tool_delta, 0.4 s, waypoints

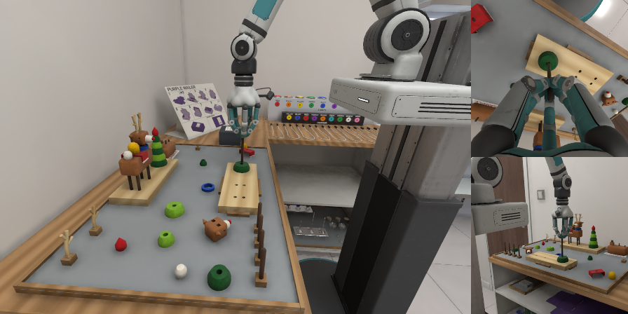R 30 207 703, 2 100 -3, -53 -2 -85, 4, tips 0 -9 147, 10 -3 147, 6 8 147, -6 8 147, -9 -3 148. Base. Camera 1249, 1 39 92, 100 -3 0

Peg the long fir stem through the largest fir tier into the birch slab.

R500500517500500500496t500508495i488503493m491488492r507490493l515506490 B500500500
